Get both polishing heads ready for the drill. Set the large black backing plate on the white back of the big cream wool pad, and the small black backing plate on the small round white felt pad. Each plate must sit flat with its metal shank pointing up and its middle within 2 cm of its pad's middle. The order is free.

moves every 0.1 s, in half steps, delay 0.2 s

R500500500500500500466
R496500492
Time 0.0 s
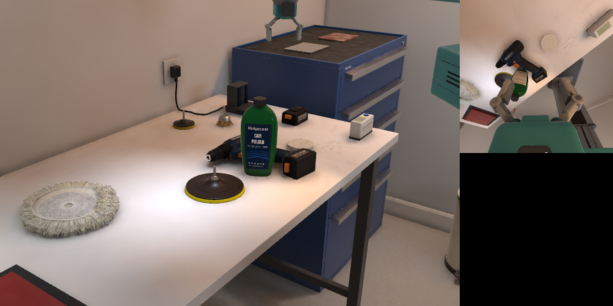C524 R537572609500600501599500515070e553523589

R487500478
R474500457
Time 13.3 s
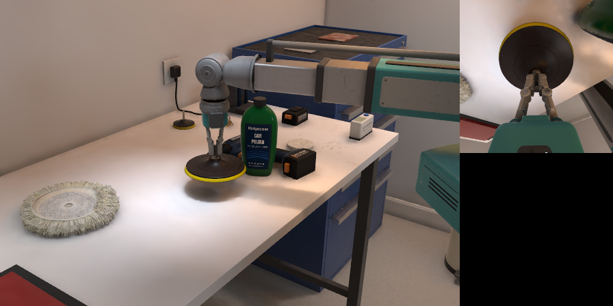C524 R491623537500600500599500515005e514574528

R421500469
R407500463
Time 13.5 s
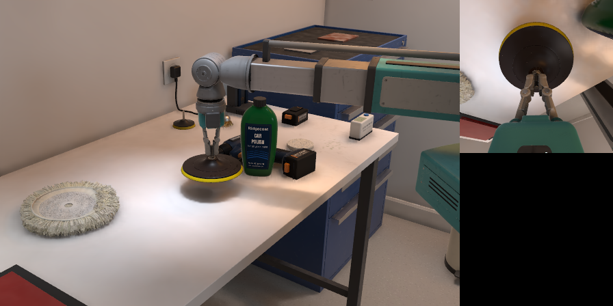C524 R486623535500600500599500515005e508574526

R401500462
R396500460
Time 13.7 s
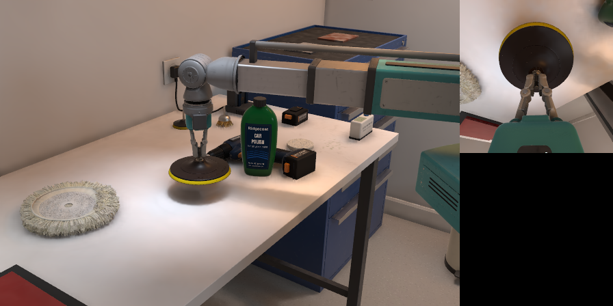C524 R477623532500600500599500515005e498574523

R396500460
R396500458
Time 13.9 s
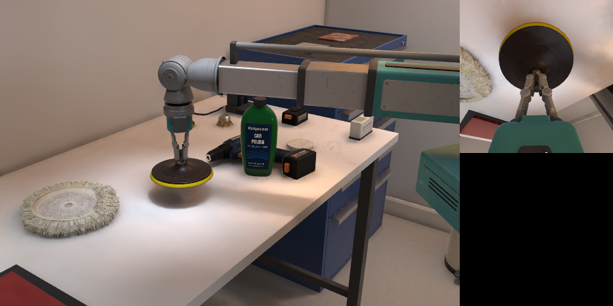C524 R466623528500600500599500515005e487574520

R398500460
R396500460
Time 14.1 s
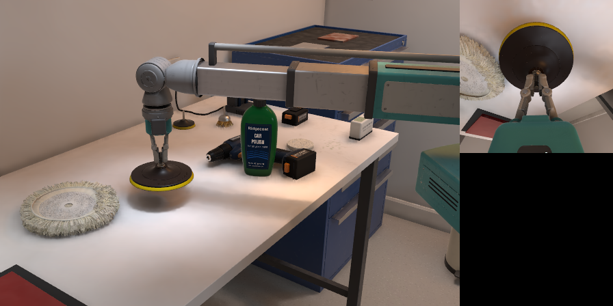C524 R454623524500600500599500515005e476574516

R396500460
R396500460
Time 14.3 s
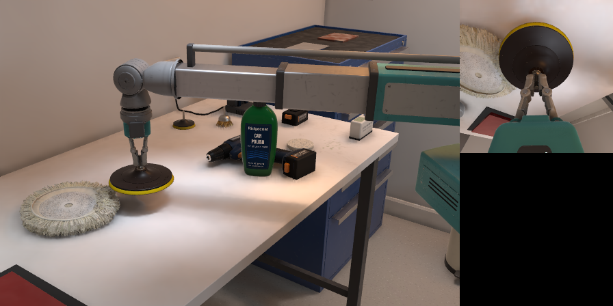C524 R443623519500600500599500515005e465574513

R398500460
R407500463
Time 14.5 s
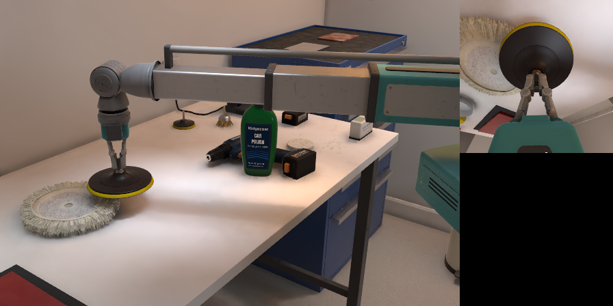C524 R432623515500600500599500515005e454574509

R419500469
R439498476
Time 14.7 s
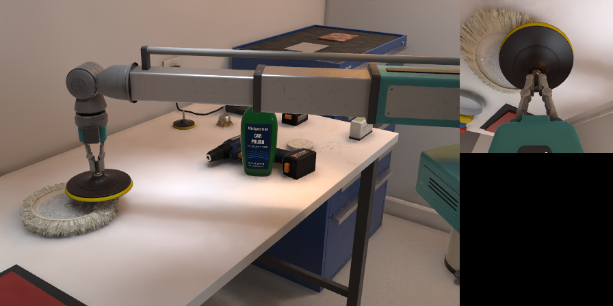C524 R421623511500600500599500515005e443574506

R461500483
R484498493
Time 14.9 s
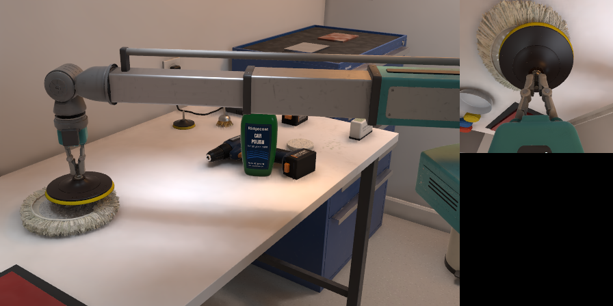C524 R414623509500600500599500515005e439574505

hold
hold
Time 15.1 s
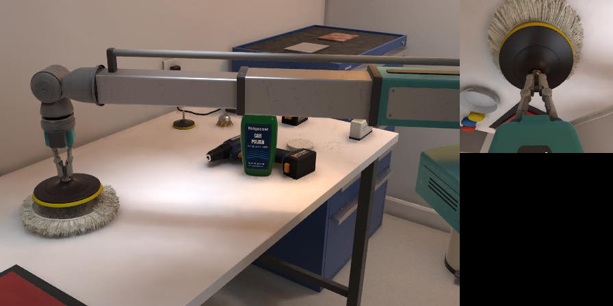C524 R409623507500600500599500515005e434574503

hold
R500500500
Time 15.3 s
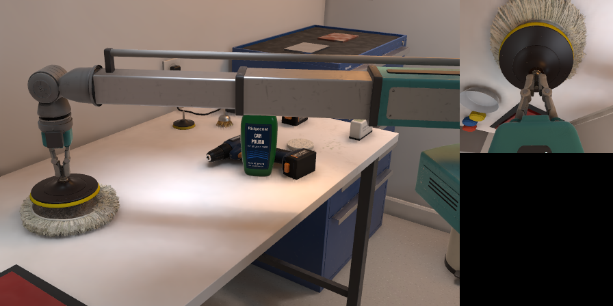C524 R409623507500600500599500515005e434574503

R500510500e498512500
R500526500e498528500
R500538500e498540500
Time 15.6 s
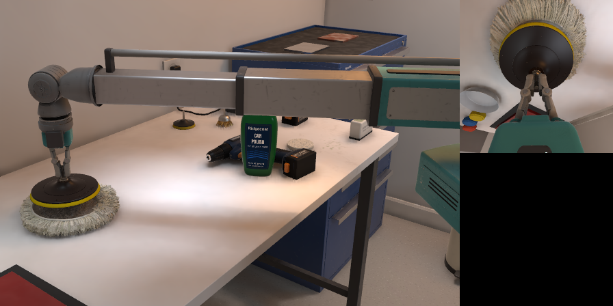C524 R409624507500600500599500515005e434575503

R500538500e498540500
R500528500e498530500
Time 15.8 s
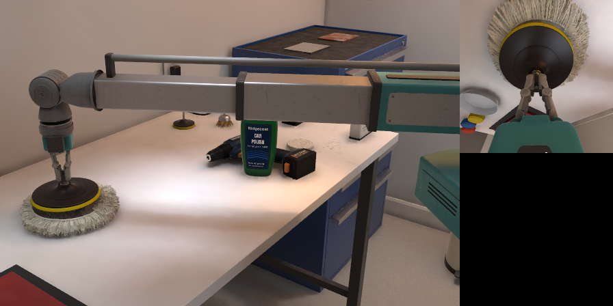C524 R409627507500600500599500515005e434577503

hold
hold
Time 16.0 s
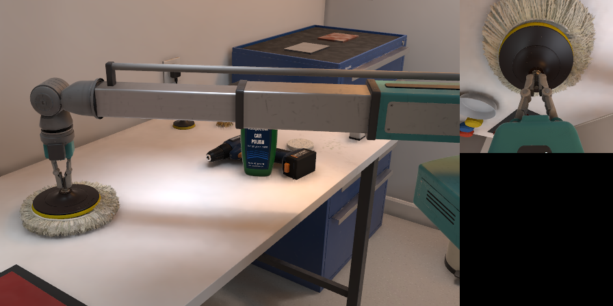C524 R409631507500600500599500515005e434583503

hold
hold
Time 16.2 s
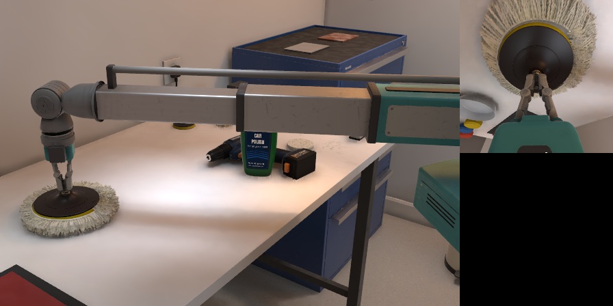C524 R409631507500600500599500515005e434583503

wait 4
R500500500500500500522
hold
hold
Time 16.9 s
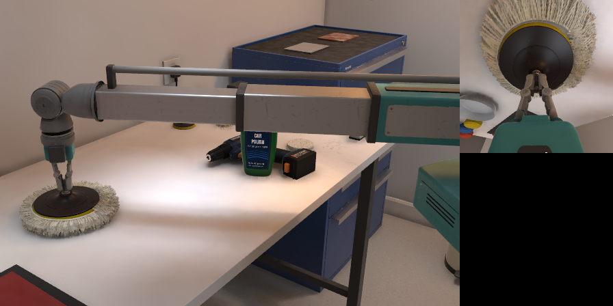C524 R409631507500600500599500515005e434583503

hold
hold
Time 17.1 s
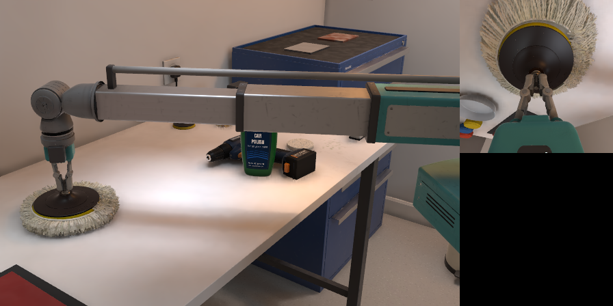C524 R409632507500600500599500515012e434583503

hold
hold
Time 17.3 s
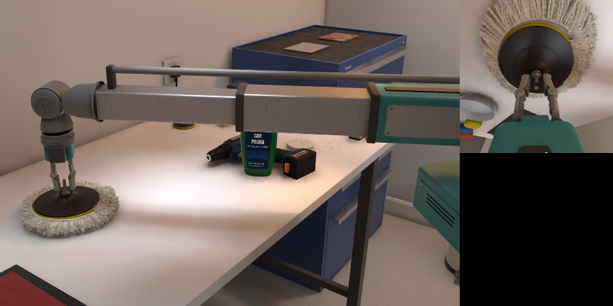C524 R409632507500600500599500515027e434583503

hold
R500494500
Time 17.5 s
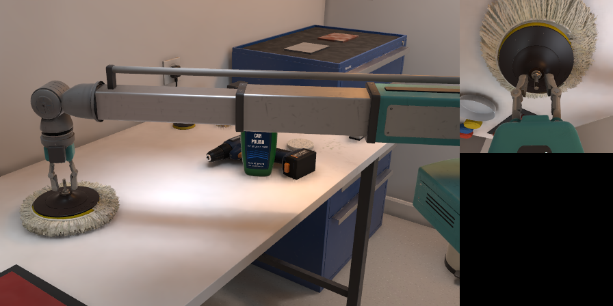C524 R409632507500600500599500515028e434583503

R500482500e498482500
R500466500e498468500
R500456500e500458500
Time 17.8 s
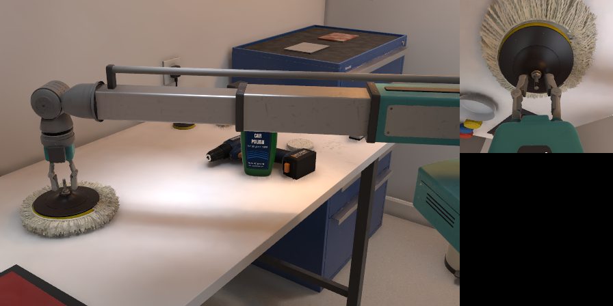C524 R409631507500600500599500515028e434581503

R500456500e500458500
R500470500e500470500
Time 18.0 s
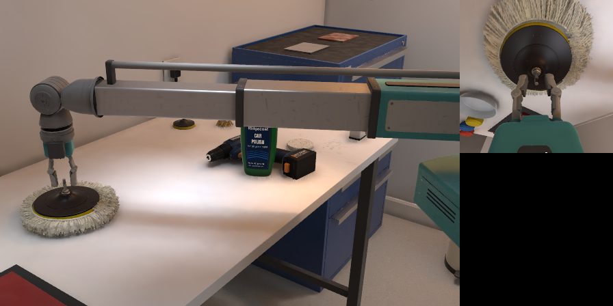C524 R409627507500600500599500515028e434577503

R500488500
hold
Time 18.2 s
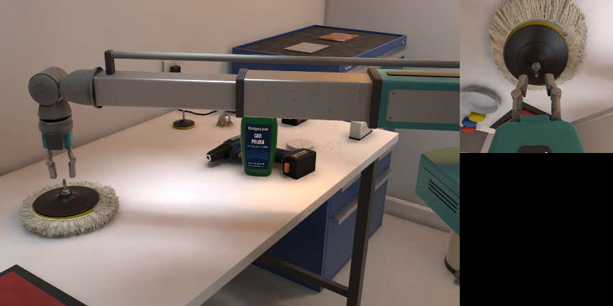C524 R409622506500600500599500515028e434573503

hold
hold
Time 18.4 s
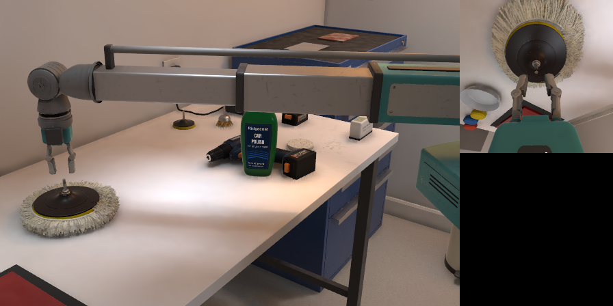C524 R409622507500600500599500515028e434573503

R505498516500500500508
R511498534
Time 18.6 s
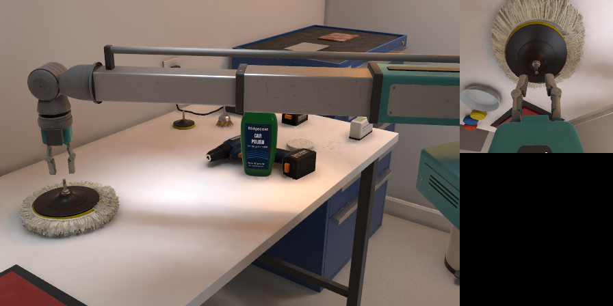C524 R409622507500600500599500515028e434573503

R520500557
R527500577
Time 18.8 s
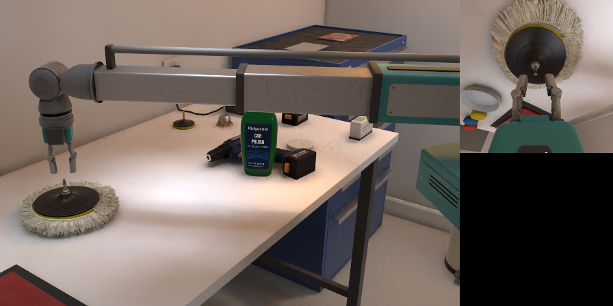C524 R410622510500600500599500515033e435573506

R533500591
R536498599
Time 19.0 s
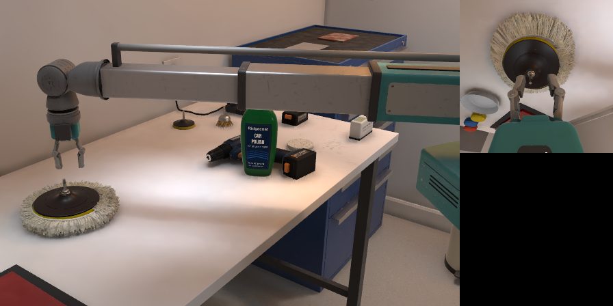C524 R413622518500600500599500515036e438573513

R536500601
R534500601
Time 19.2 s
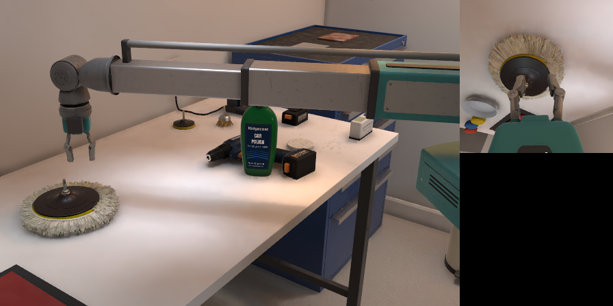C524 R417622528500600500599500515036e442573522

R534500601
R536500601
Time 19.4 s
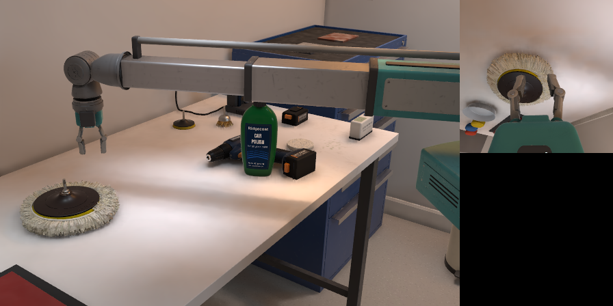C524 R421622539500600500599500515036e445573532

R536500601
R536500599
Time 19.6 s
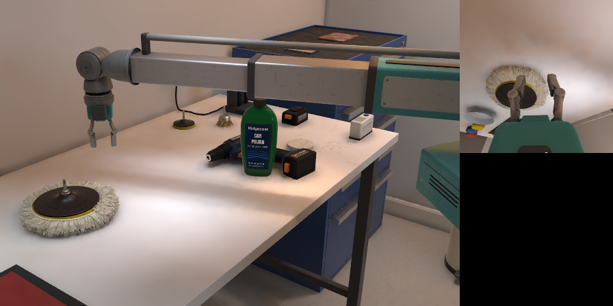C524 R425622550500600500599500515036e449573542

R534500601
R536500601
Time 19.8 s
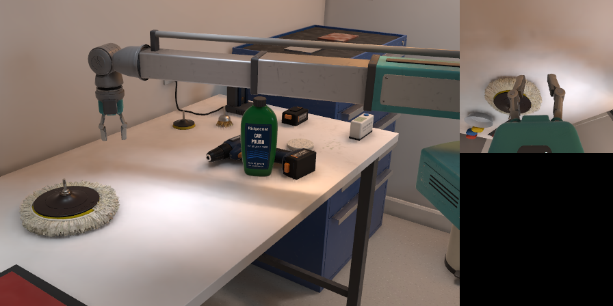C524 R429622561500600500599500515036e452573551

R536500601
R536500601
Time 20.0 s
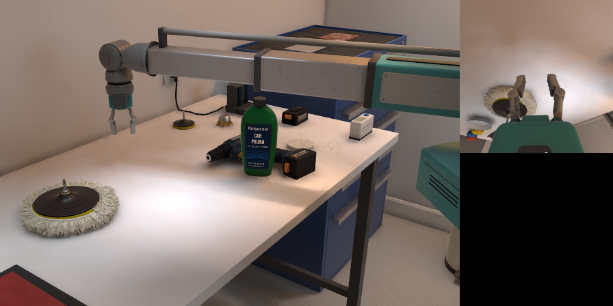C524 R433622572500600500599500515036e456573561

R534500601
R534500601
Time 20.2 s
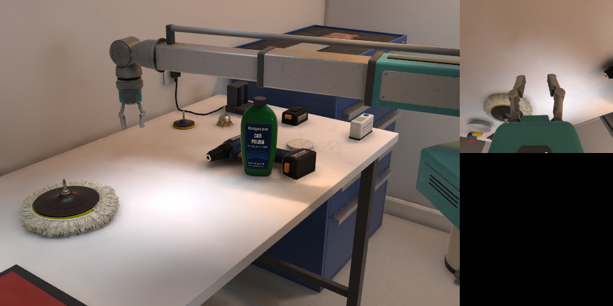C524 R437622583500600500599500515036e459573571

R534500599
R536500601
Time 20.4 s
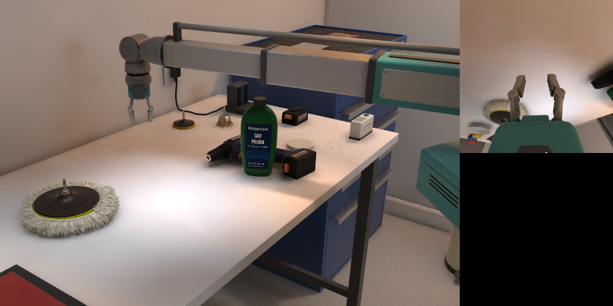C524 R441622594500600500599500515036e463573581

R536500601
R536500601
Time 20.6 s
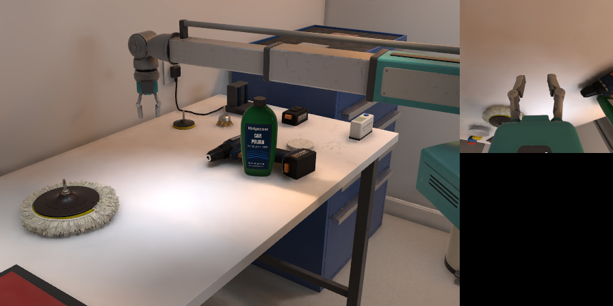C524 R445622604500600500599500515036e466573591

R534500599
R534500601
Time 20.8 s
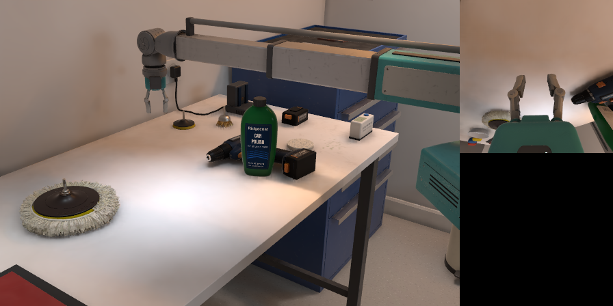C524 R449622615500600500599500515036e469573600

R536500601
R536500599
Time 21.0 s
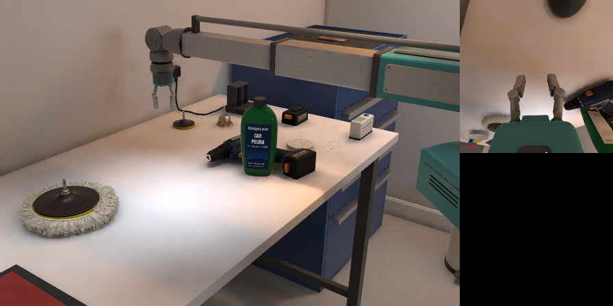C524 R453622626500600500599500515036e472573610

R531500591
R527500579
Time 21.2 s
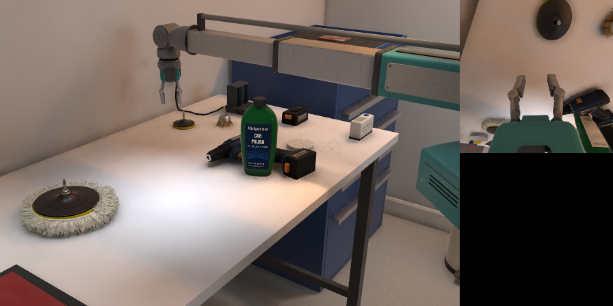C524 R457622637500600500599500515036e476573620

R520500559
R513500538500500500500
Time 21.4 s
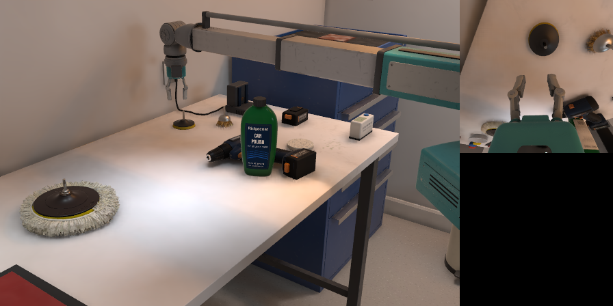C524 R460622646500600500599500515036e478573628

R507500518
hold
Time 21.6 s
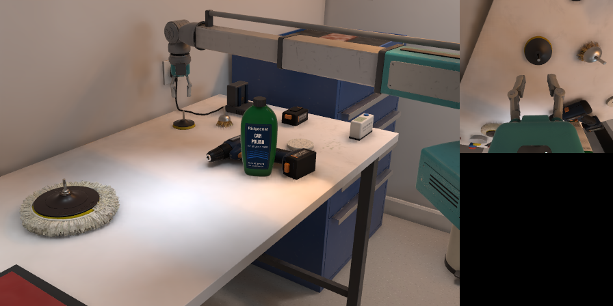C524 R462622650500600500599500515036e480573633

hold
hold
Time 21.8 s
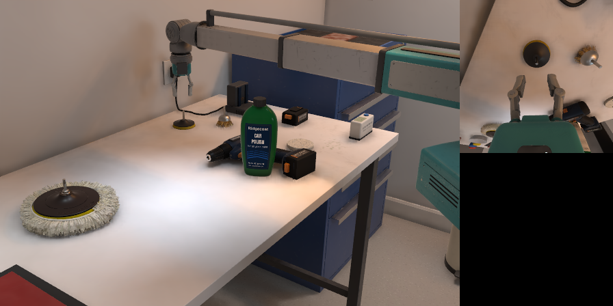C524 R462622651500600500599500515036e480573633

R500504498
R500516500e498516500
R500532500e498532500
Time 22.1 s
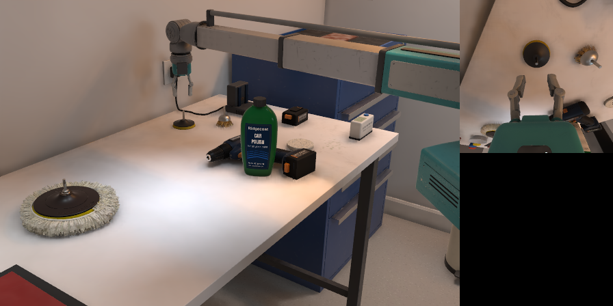C524 R462622651500600500599500515036e480573633

R500548500e498542500
R500556500e498546500
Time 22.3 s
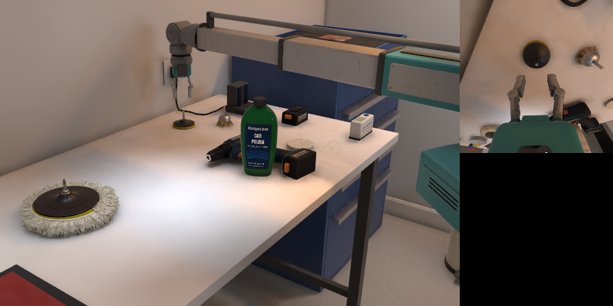C524 R462625651500600500599500515036e480576633

R500558500e498546500
R500558500e498544500
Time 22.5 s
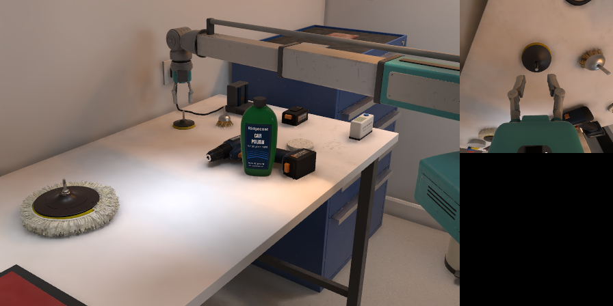C524 R462630651500600500599500515036e480581633

R500552500e498544500
R500540500e498542500
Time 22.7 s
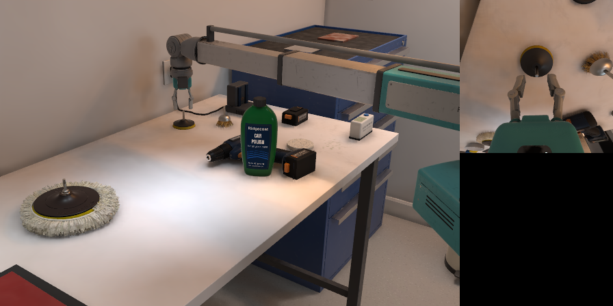C524 R462635651500600500599500515036e480586633

R500522500e498522500
hold
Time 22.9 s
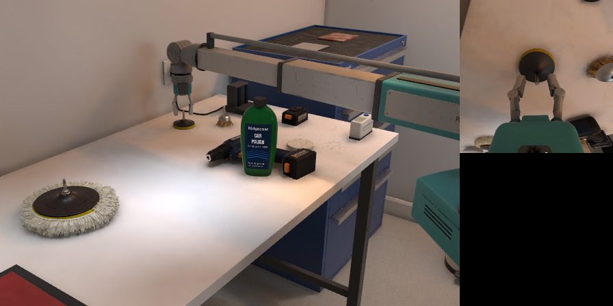C524 R462640651500600500599500515036e480591633

hold
hold
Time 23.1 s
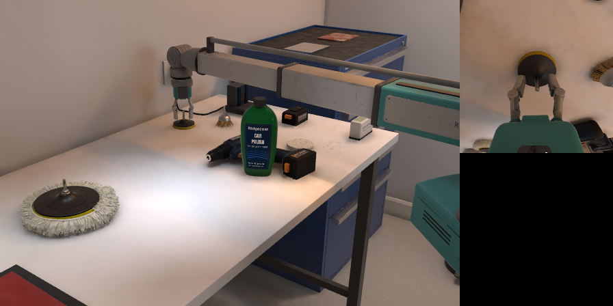C524 R462641651500600500599500515036e480592633

hold
R500500500500500500464
hold
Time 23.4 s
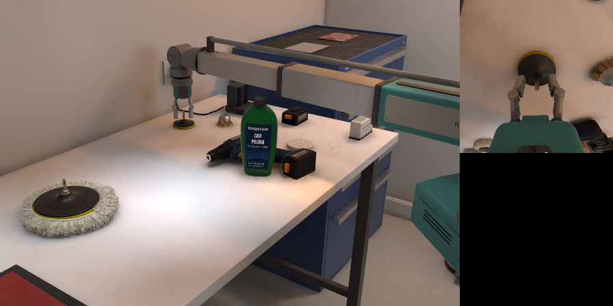C524 R462641651500600500599500515036e480592633

hold
hold
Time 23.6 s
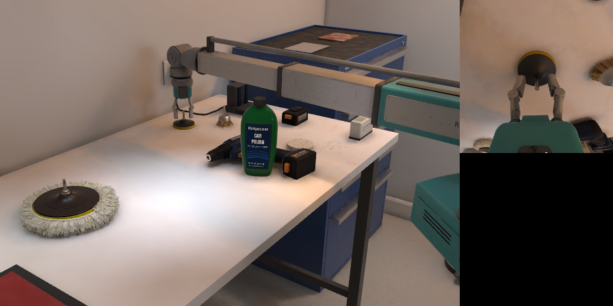C524 R462641651500600500599500515034e480592633

hold
hold
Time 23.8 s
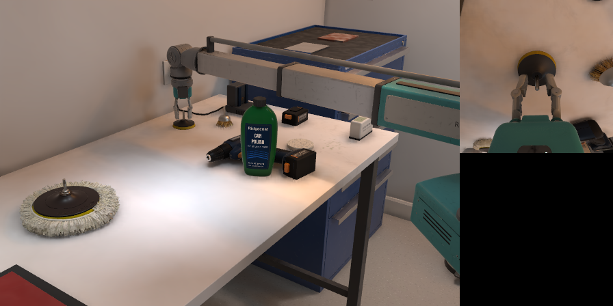C524 R462641651500600500599500515020e480592633

hold
hold
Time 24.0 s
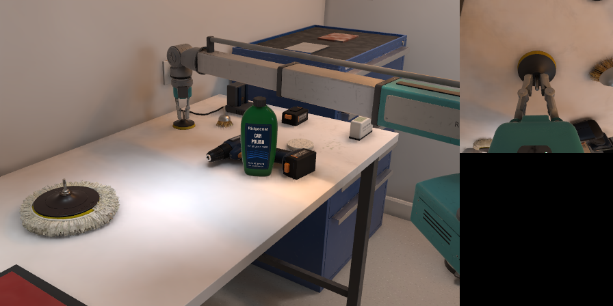C524 R462641651500600500599500515006e480592633

hold
hold
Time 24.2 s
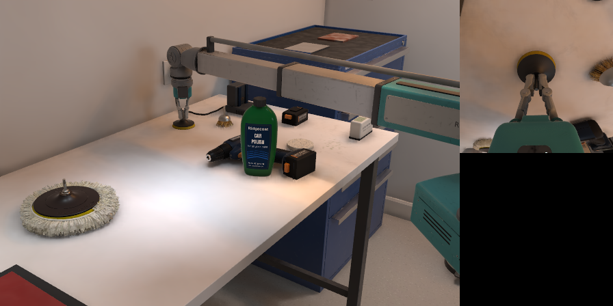C524 R462641651500600500599500515005e480592633

R500496498
R500482498e500484500
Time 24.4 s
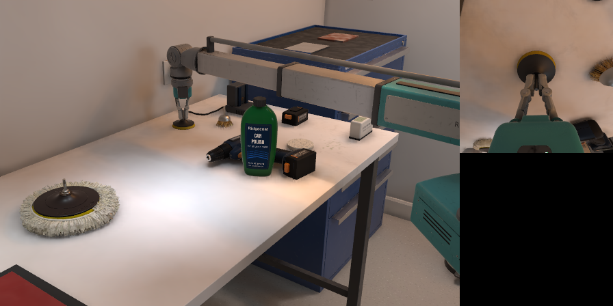C524 R462641651500600500599500515005e480592633

R500464500e500466500
R502450500e500456502
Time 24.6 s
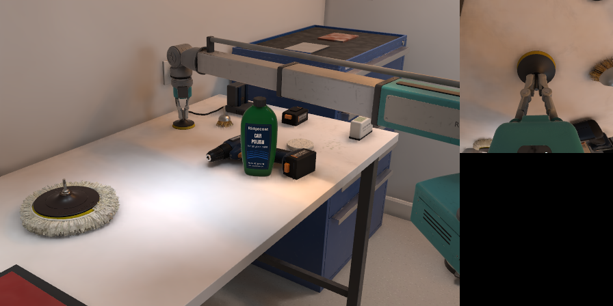C524 R462640651500600500599500515005e480590633

R502444500e500454502
R500440500e498456502
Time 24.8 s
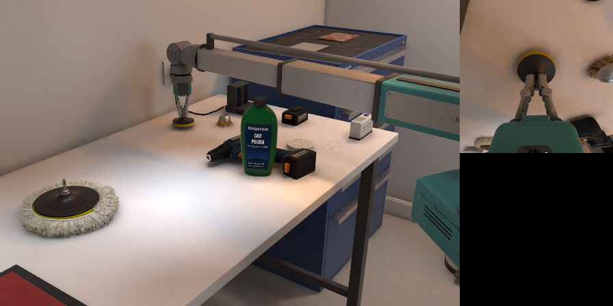C524 R462636651500600500599500515005e480586633

R500442500e498456502
R500450500e498456500
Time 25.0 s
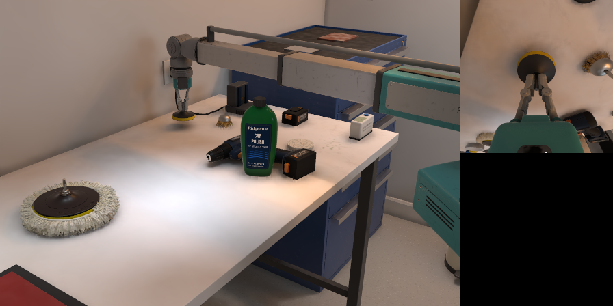C524 R462631651500600500599500515005e480580633

R500466500e498466500
hold
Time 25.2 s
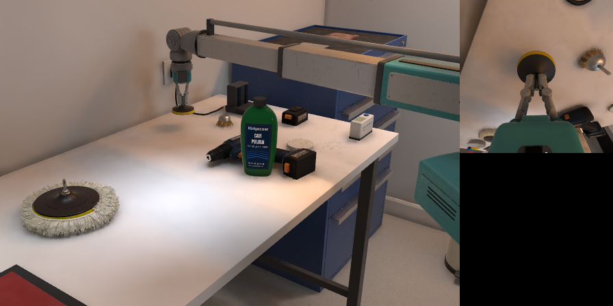C524 R462626651500600500599500515005e480575633

hold
hold
